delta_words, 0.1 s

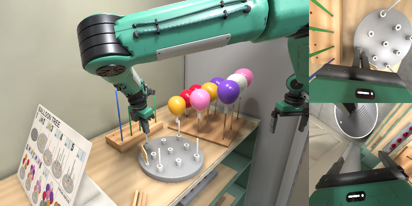R 535 447 709, 0 100 0, -100 0 -1, 110. L -58 440 738, 15 98 13, 67 -1 -75, 6. Base. Camera 569, -2 39 92, 100 5 0

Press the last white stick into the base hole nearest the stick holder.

R right 0 L down 6 tipaway 0 close 6 B500500500
